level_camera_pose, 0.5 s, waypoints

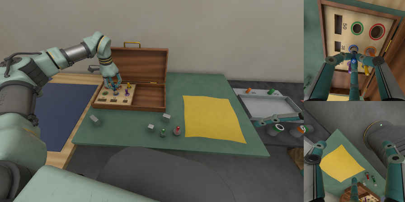R 400 330 137, -1 100 0, -96 0 -26, 142, tips 0 -82 147, 71 41 147, -71 41 147. L -220 448 517, 0 100 -1, -58 0 81, 8, tips 0 12 145, 12 -7 146, -9 -5 146. Base. Head 15 48. Camera 1387, 0 75 67, 100 0 0
R600582284499600500404500474142t500500500i500500500m500500500 L445612379500600499442500581008t500500500i500500500m500500500 B500500500 E500500

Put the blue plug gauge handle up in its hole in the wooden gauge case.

L445613379500600499442500581014t500480488i472516479m526512481 E499500
